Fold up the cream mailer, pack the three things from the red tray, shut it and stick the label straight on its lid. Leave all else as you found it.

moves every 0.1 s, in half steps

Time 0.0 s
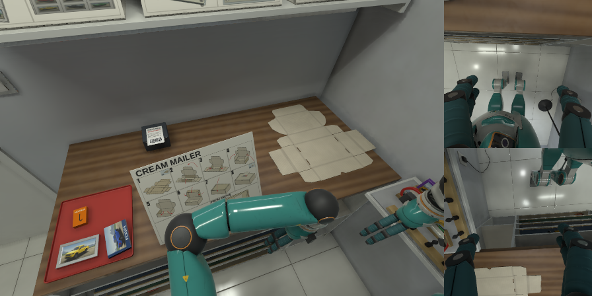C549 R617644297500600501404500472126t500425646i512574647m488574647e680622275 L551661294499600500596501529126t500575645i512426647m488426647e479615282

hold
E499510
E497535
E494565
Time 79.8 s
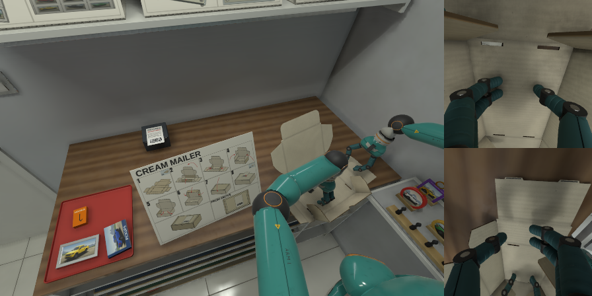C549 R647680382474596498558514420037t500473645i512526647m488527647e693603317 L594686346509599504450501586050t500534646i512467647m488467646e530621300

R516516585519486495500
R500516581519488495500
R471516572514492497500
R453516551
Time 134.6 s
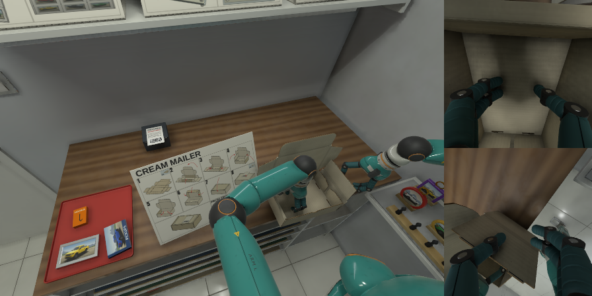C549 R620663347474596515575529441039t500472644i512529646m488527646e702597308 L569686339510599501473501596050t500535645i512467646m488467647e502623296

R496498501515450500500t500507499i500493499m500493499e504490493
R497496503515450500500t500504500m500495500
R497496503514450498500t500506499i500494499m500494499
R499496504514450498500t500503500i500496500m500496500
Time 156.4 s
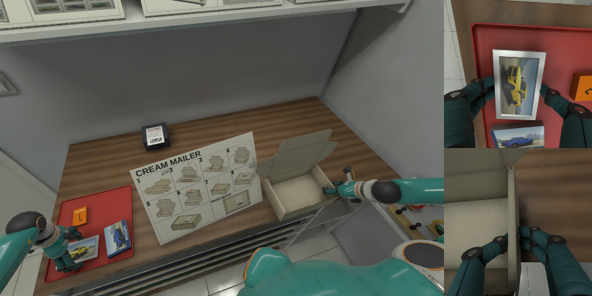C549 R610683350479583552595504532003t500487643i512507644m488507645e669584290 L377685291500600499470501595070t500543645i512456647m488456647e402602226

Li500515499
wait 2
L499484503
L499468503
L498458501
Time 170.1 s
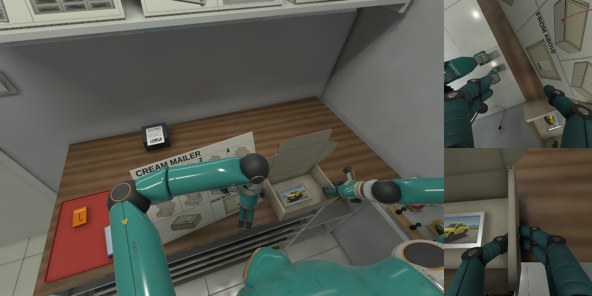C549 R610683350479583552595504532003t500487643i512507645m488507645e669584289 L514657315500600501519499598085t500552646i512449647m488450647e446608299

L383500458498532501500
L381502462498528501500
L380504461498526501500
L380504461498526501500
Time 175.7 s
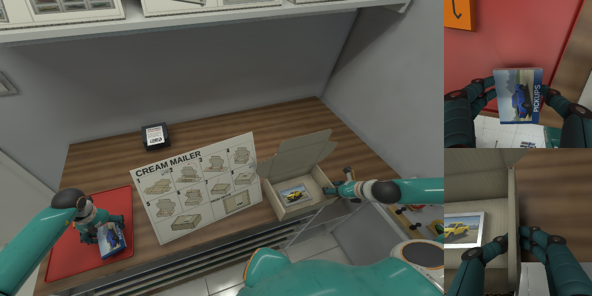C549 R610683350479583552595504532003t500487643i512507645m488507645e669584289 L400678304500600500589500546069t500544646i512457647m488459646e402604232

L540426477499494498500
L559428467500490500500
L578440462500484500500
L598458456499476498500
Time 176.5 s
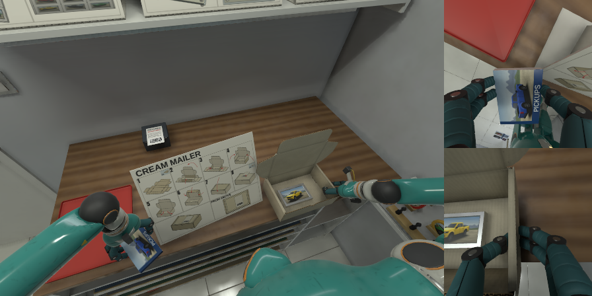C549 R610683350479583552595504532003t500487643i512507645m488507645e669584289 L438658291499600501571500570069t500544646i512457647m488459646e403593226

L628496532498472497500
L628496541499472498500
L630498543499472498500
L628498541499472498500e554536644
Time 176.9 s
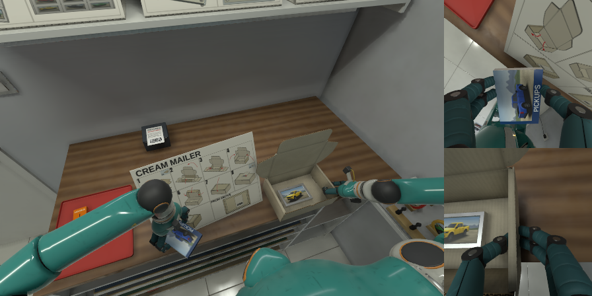C549 R610683350479583552595504532003t500487643i512507645m488507645e669584289 L466658299500600500555500583069t500544646i512457647m488459646e406604255

L627498542499472498500e570524636
L626498541499472498500e584516627
L627500540499472498500
L626496541502472499500
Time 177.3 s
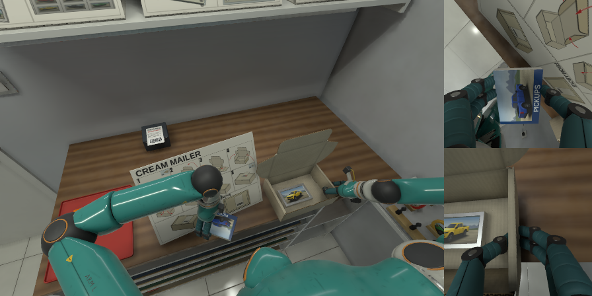C549 R610683350479583552595504532003t500487643i512507645m488507645e669584290 L493657308500600499537501593069t500544646i512457647m488459646e424609283

L626498541502470499500
L625500543499468498500
L623502545499466498500
L622504546502466499500
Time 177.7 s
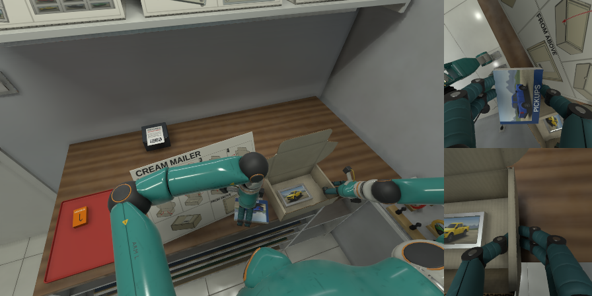C549 R610683350479583552595504532003t500487643i512507645m488507645e669584290 L520657318500600499513501599069t500544646i512457647m488459646e449609301

L623504547502466499500
L623502547501464497500
L620504547502464499500
L606508551502470499500
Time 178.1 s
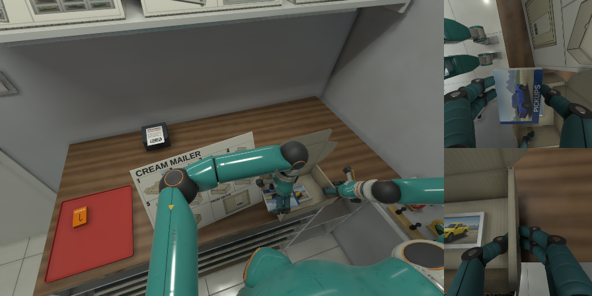C549 R610683350479583552595504532003t500487643i512507645m488507645e669584290 L547658328499600499487501599069t500544646i512457647m488459646e476607308

L592510555502476499500
L580512558501480497500
L573518558501484497500
L558534551502490499500
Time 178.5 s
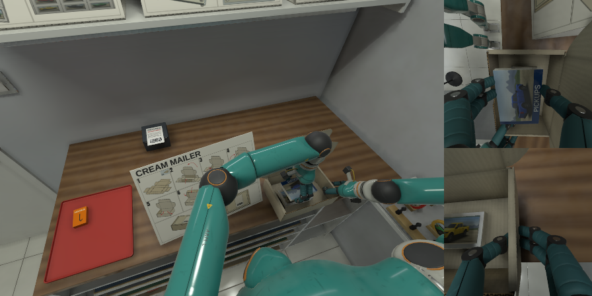C549 R610683350479583552595504532003t500487643i512507645m488507645e669584290 L566661340500600499471501596069t500544646i512457647m488459646e500607307

L540548541
L521560525
R500500500 L505564511
L498558504
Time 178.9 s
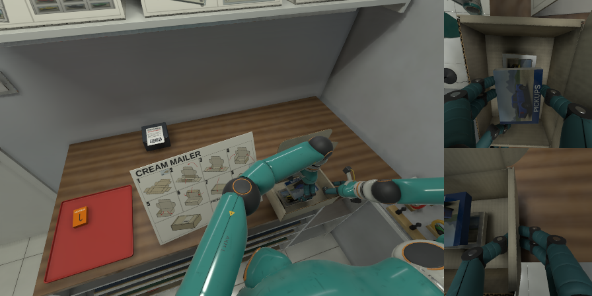C549 R610683350479583552595504532003t500487643i512507645m488507645e669584289 L571674345500600499470501595069t500544646i512457647m488459646e510612304

L498546501
L500536500
L500526500t500484498i500514499m500513499
Lt500495500i500505500m500504500
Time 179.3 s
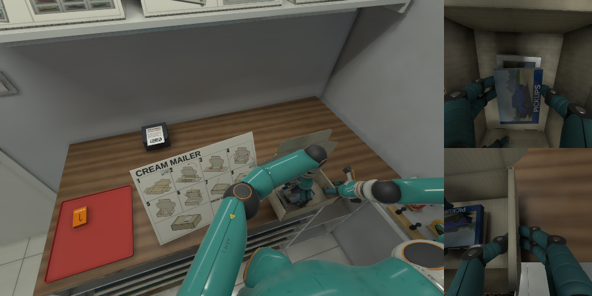C549 R610683350479583552595504532003t500487643i512507645m488507645e669584289 L571682346500600500470500595070t500544646i512457647m488459646e511617303

Lt500501500i500499500m500499500
L500500500t500502500i500498500m500498500
Lt500503500i500497500m500497500
Lt500504500i500496500m500496500
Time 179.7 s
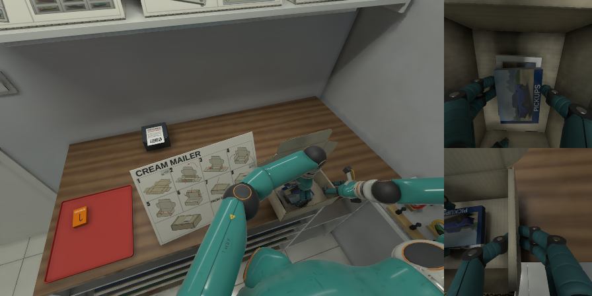C549 R610683350479583552595504532003t500487643i512507645m488507645e669584289 L571682346500600500470500595075t500547646i512455647m488456647e511617303

Lt500505500i500495500m500493500
Lt500503500
hold
Lm500499500
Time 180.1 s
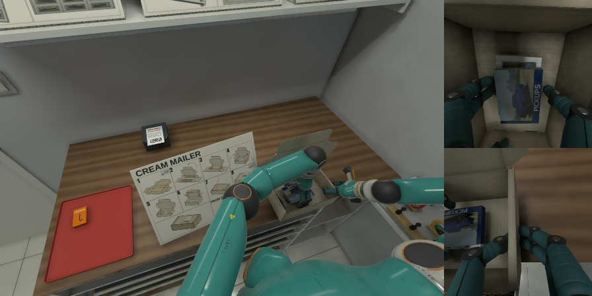C549 R610683350479583552595504532003t500487643i512507645m488507645e669584289 L571682346500600500470500595084t500551646i512450647m488450647e511617303

hold
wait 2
L500462500
L497426499
L491416494500502500500
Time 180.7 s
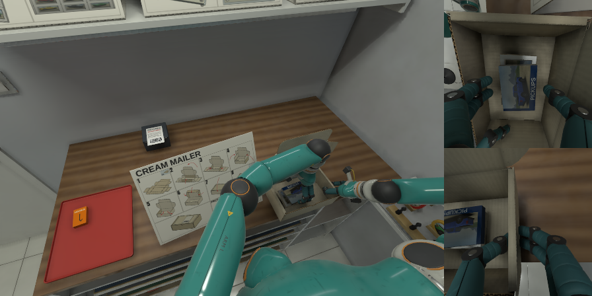C549 R610683350479583552595504532003t500487643i512507645m488507645e669584289 L571672345500600500470500595084t500551646i512450647m488450647e509613304

L483426485500504500500t500499500i500501500
L463440472500510500500
L442456454500514500500
L421470439500516500500m500501500e389502516
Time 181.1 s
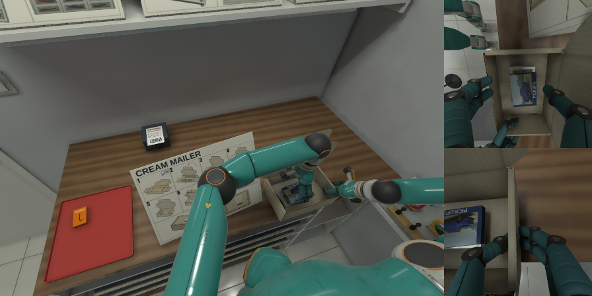C549 R610683350479583552595504532003t500487643i512507645m488507645e669584289 L561660337500600501478499597083t500551646i512451647m488450647e496606308

L402480432498518501500m500501500
L388488436497526499500t500495500i500504500m500504500
L383492447497532499500t500497500i500503500m500503500
L379496452498536501500t500495500i500504500m500504500
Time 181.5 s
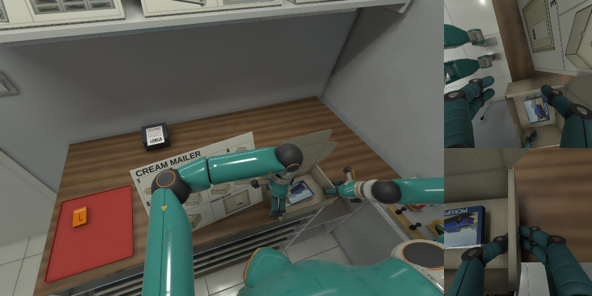C549 R610683350479583552595504532003t500487643i512507645m488507645e669584289 L537658324501600501498499600077t500547646i512453647m488453647e468608307

L377498453498538501500t500499500i500502500m500502500
L378500454498538501500t500498500i500503500m500503500
L378498454498536501500t500492500i500508500m500508500
L377500455498534501500t500501500i500501500m500501500
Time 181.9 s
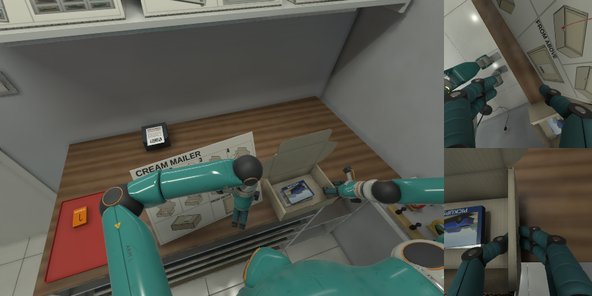C549 R610683350479583552595504532003t500487643i512507645m488507645e669584289 L510657314501600501525499597067t500542646i512458647m488458647e442608297

L376502458498532501500t500494500i500505500m500506500
L375504461498530501500t500503500i500498500m500498500
L377502460498528501500t500501500i500499500m500499500
L377502460499528503500
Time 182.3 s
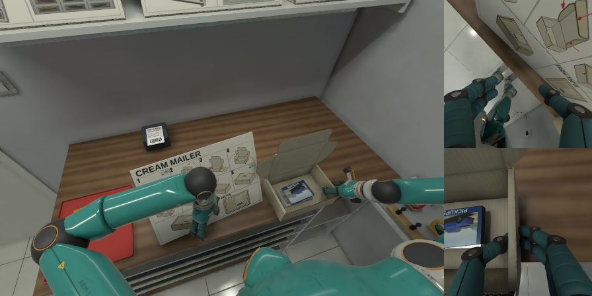C549 R610683350479583552595504532003t500487643i512507645m488507645e669584289 L484657305501600500546499589069t500544646i512458647m488458647e419608277

L377502460499528503500t500499500i500500499m500499500
L375504461498528501500t500499500i500501500m500501500
L375504461500528500500t500500499m500501500
L376502458501530502500t500496500i500503501m500504500
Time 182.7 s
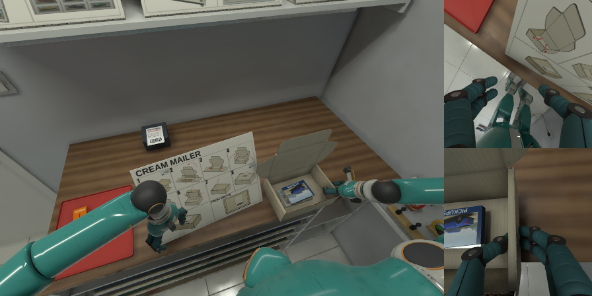C549 R610683350479583552595504532003t500487643i512507645m488507645e669584289 L457658296501600500564499577068t500543645i512459647m488458647e404603247

L375502461501530502500t500498500i500501500m500502500
L374502466499528503500t500495500i500504500m500504500
L373504472499526503500t500499500i500501500m500501500
L373504484500524500500
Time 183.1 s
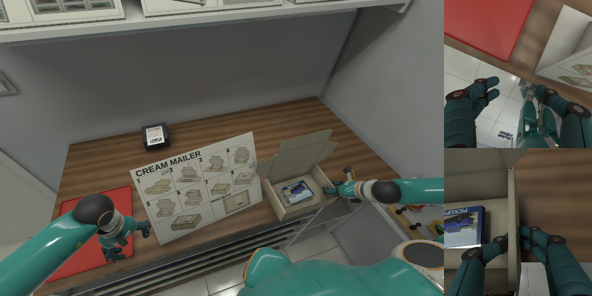C549 R610683350479583552595504532003t500487643i512507645m488507645e669584289 L429659289500600500578500563061t500539645i512461647m488461647e404591222

L372506496500520500500
L373508510501518502500
L377508524499518503500
L389510549499516503500e488534544
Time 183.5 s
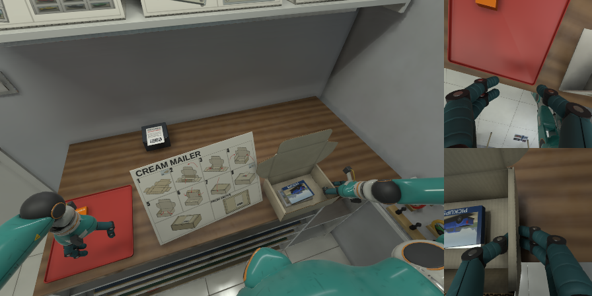C549 R610683350479583552595504532003t500487643i512507645m488507645e669584289 L402660292501600500586500552062t500540645i512461647m488461647e404589218

L400512574501512502500i500501500
L403512586501510502500
L406512586499510503500
L415512578499510503500
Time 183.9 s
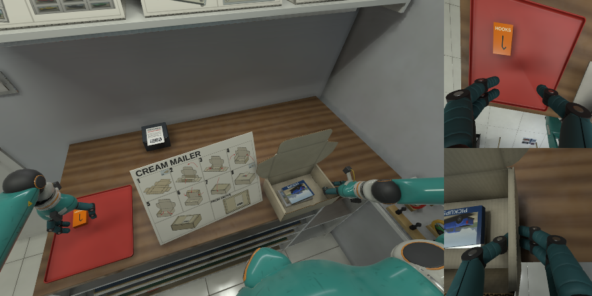C549 R610683350479583552595504532003t500487643i512507645m488507645e669584289 L381662309501600500589499545061t500540645i512462647m488461647e402601236

L424514570499508503500
L433520559499508503500t500499500m500501500
L444532546499508503500
L453538535499506503500
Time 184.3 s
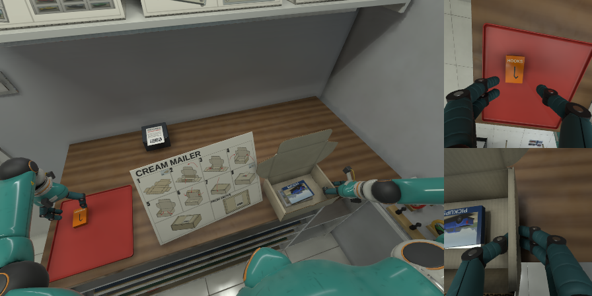C549 R610683350479583552595504532003t500487643i512507645m488507645e669584289 L366668320501600500591499540061t500539646i512462647m488462647e407609257

L475524521
hold
hold
hold
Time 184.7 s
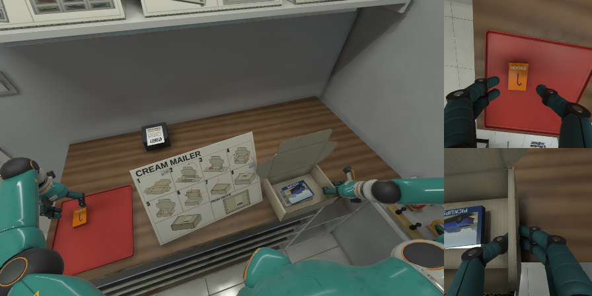C549 R610683350479583552595504532003t500487643i512507645m488507645e669584289 L364669322500600500592500540060t500539646i512462647m488462647e410611263

hold
hold
L499500503
hold
L501500502
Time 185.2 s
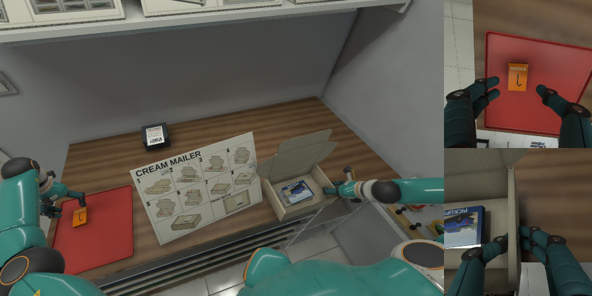C549 R610683350479583552595504532003t500487643i512507645m488507645e669584289 L364669322500600500592500540060t500539646i512462647m488462647e410611264

hold
hold
L500504500
L502522496
L503542493t500501500
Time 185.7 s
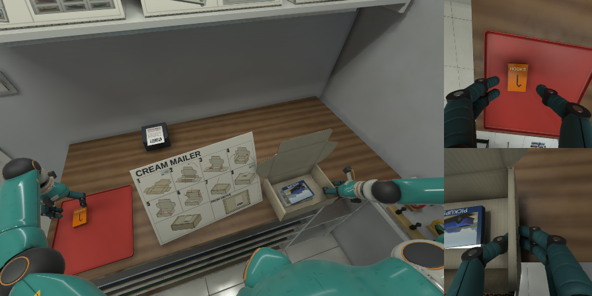C549 R610683350479583552595504532003t500487643i512507645m488507645e669584289 L365671322500600500592500540060t500539646i512462647m488462647e410612263

L502548492
L501544494
L501536497
L502530499
